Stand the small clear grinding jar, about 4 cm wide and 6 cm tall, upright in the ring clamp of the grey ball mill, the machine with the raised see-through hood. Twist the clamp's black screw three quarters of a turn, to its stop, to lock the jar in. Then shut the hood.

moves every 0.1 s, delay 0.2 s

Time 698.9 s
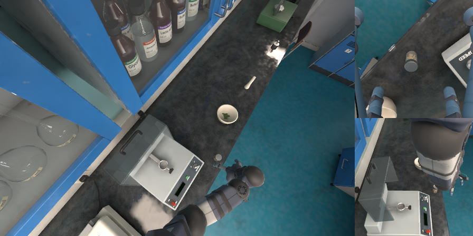C569 R572698242500600500419500559150t500414647i586500647m500586647r414500647e513626210

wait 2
R499500500
R498500501 B500498500
R498500502 B500497500
R498500502 B500497500
R497500503 B500497500
R496500503 B500495500
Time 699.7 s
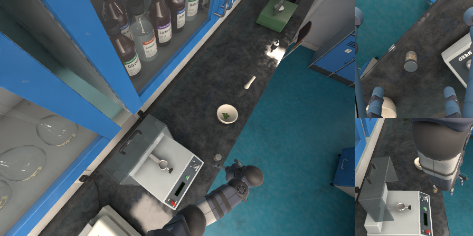C569 R571698242500600500419500559150t500414647i586500647m500586647r414500647e513626210

R496500503e501500498 B500494500
R496500503e503499497 B500494500
R496501504e502499498 B500494500
R495502505e502500499 B500493500
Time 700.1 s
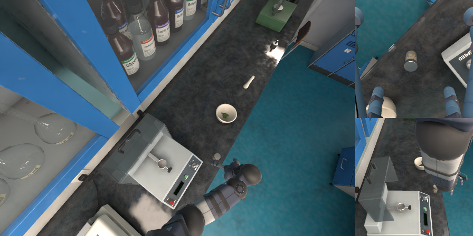C569 R569698243500600500419500559150t500414647i586500647m500586647r414500647e512627210

R494501504e502499499 B500492500
R494501505e502499500 B500491500
R493501506e501499501 B500491500
R492501506e501499501 B500490500
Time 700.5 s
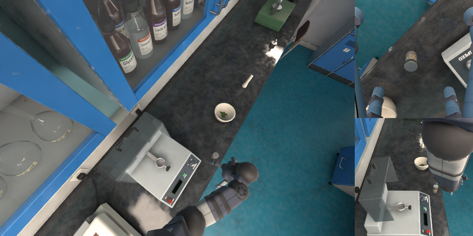C569 R567698245500600500419500559150t500414647i586500647m500586647r414500647e513627209

R492501506 B500489500
R492501506 B500489501
R490501507 B500489501
R490500508 B500488500
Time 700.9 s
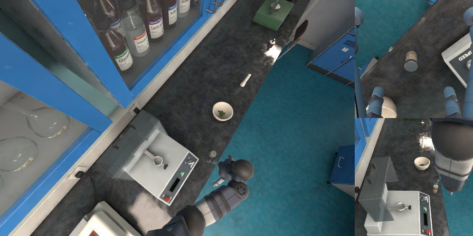C569 R563698248500600500419500559150t500414647i586500647m500586647r414500647e512627210

R490500508 B500487500
R490500508 B500487500
R489501507 B500486500
R489501508 B500486500
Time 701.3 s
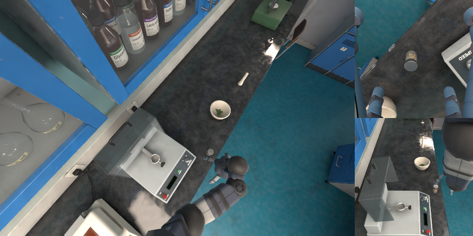C569 R559698251500600500419500559150t500414647i586500647m500586647r414500647e512627211

R489501509 B500486500
R488500509 B500485500
R488500508 B500485500
R488500509 B500484500
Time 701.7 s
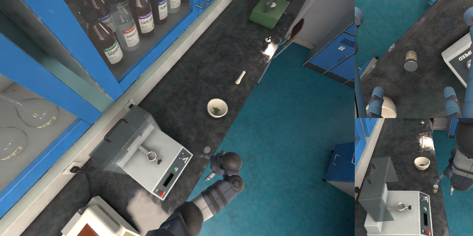C569 R554698255500600500419500559150t500414647i586500647m500586647r414500647e511627212

R487501510 B500484500
R488500509 B500484501
R486500509 B500484501
R487500510 B500483500
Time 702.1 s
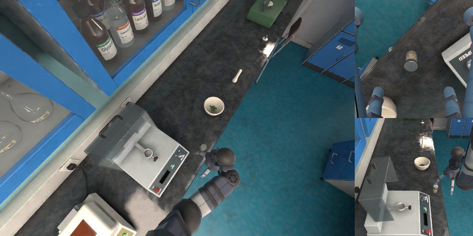C569 R548698259500600500419500559150t500414647i586500647m500586647r414500647e510627214

R487500510 B499483500
R487500510 B499483500
R486501510 B500483500
R486501510 B501483500
